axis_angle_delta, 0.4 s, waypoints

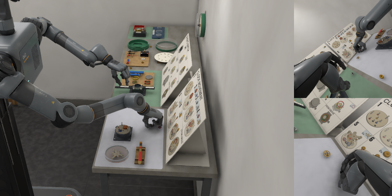R 660 73 2, 0 0 -100, 91 41 0, 0, tips 18 33 107, 25 55 108, 6 44 73, -13 41 64. L 489 310 114, 34 -16 -93, -85 39 -37, 22, tips 16 -20 124, 26 -72 125, 6 -44 75, -13 -41 66. Base. Camera 684 -1330 1092, -3 84 -55, 100 5 1

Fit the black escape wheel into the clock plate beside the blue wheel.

right position: -0.2 -0.1 1.3; rotation: 0.02 0.01 1.00 0.5; gripper: 0.0; thumb: 0.0 0.3 -0.1; index: 0.0 -0.3 -0.1; middle: 0.0 0.0 -0.5; ring: 0.0 0.0 -0.5
left position: 0.0 0.0 0.0; rotation: 0.69 0.71 0.15 0.5; gripper: 2.3; thumb: 0.0 0.1 0.0; index: 0.0 0.1 0.0; middle: 0.0 0.0 -0.1; ring: 0.0 0.0 -0.1
base: 0.0 0.0 0.0
